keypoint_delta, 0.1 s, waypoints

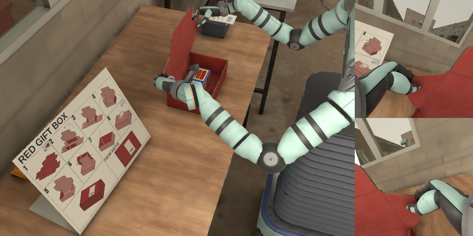R 74 847 1340, -55 42 -72, -79 0 61, 0, tips 12 31 104, 18 41 105, 3 43 105. L -40 848 1017, 2 43 90, 100 0 -2, 0, tips 12 -36 104, 18 -45 105, 4 -48 105. Base. Camera 1033, 0 72 70, 100 0 0

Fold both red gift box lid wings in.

R524501480472500521476499526t504517493i499490495m501495497 L531501500466499502467499496t502486494i499510496m500507497 B500500500
